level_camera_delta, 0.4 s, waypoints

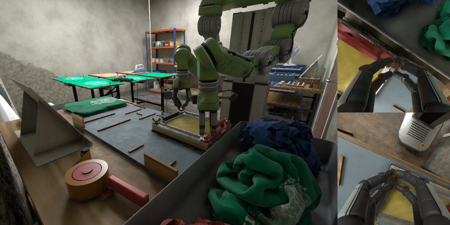R 67 255 833, 0 100 0, 97 0 -26, 3, tips 18 -9 146, 18 10 146, -18 9 146, -18 -10 147. L 133 254 523, 7 99 7, -15 8 -98, 3, tips 19 10 147, 18 -9 147, -18 -9 147, -18 9 147. Base. Camera 356, 0 33 94, 100 1 0

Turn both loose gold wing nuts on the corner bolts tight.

R501495500500389500500t500500500i500500500m500500500r500500500 L499494500492389492501t500501500i500500500m500500500r500501500 B500500500
